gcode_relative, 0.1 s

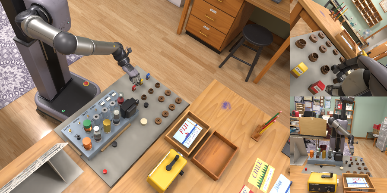R 566 -34 92, 19 -6 -98, 94 -28 20, 26, tips 13 20 105, 20 58 105, 5 59 105, -8 34 56. Base. Camera 864 -747 1089, -17 54 -82, 89 44 11

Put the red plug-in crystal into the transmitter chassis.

G91 G1 X-0.1 Y0.3 Z-1.1 A-0.1 B-0.1 C0.1 S26.1
